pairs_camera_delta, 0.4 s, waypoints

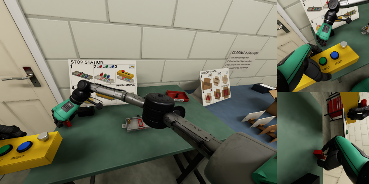R -363 150 464, -50 60 63, -42 46 -78, 16, tips 15 25 125, 15 69 126, 6 43 75, -10 40 67, -21 39 60. L -346 164 244, 25 79 56, 20 52 -83, 68, tips 15 -5 125, 21 -88 125, 4 -88 126, -13 -87 122, -27 -90 108. Base. Camera 1298, 5 -85 -53

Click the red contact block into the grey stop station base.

R: position x=+1 y=+0 z=-1 rotation rx=+0.1 ry=+0.0 rz=+0.0 grip=-15 thumb thumb_x=+0 thumb_y=+10 thumb_z=+0 index index_x=+1 index_y=-10 index_z=+0 middle middle_x=-1 middle_y=+0 middle_z=-1 ring ring_x=+0 ring_y=+0 ring_z=+0 little little_x=+0 little_y=+0 little_z=+0 | L: position x=+0 y=-1 z=-1 grip=-15 thumb thumb_x=+1 thumb_y=-34 thumb_z=-5 index index_x=+0 index_y=+20 index_z=-2 middle middle_x=+0 middle_y=+7 middle_z=-1 ring ring_x=+0 ring_y=+5 ring_z=+0 little little_x=-1 little_y=+2 little_z=+0 | base forward=+0 left=+0 turn_left=+0.0
